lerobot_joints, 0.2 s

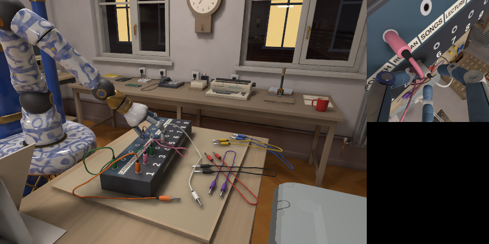R joints 49 26 66 135 -27 -7 -10, 501 176 114, 53 51 -68, 49 47 73, 34, tips 0 -20 146, 24 13 146, -23 13 146. Torso joints 507. Base. Camera 982 -509 478, -45 81 -36, 87 49 1
{"j1.pos": 49.5, "j2.pos": 26.3, "j3.pos": 66.3, "j4.pos": 135.2, "j5.pos": -27.0, "j6.pos": -6.9, "j7.pos": -10.5, "grip.pos": 24, "thumb_x.pos": 0.0, "thumb_y.pos": -20.2, "thumb_z.pos": 146.3, "index_x.pos": 23.8, "index_y.pos": 13.4, "index_z.pos": 145.6, "middle_x.pos": -23.4, "middle_y.pos": 13.4, "middle_z.pos": 145.8, "t1.pos": 506.6, "forward.pos": 0.0, "left.pos": 0.0, "turn_left.pos": 0.0}

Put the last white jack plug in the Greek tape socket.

{"j1.pos": 53.0, "j2.pos": 26.1, "j3.pos": 69.6, "j4.pos": 136.0, "j5.pos": -27.5, "j6.pos": -6.1, "j7.pos": -10.2, "grip.pos": 21, "thumb_x.pos": 0.0, "thumb_y.pos": -21.7, "thumb_z.pos": 146.7, "index_x.pos": 19.4, "index_y.pos": 11.5, "index_z.pos": 146.6, "middle_x.pos": -20.8, "middle_y.pos": 11.7, "middle_z.pos": 146.7, "t1.pos": 507.0, "forward.pos": -0.2, "left.pos": 0.0, "turn_left.pos": 0.0}
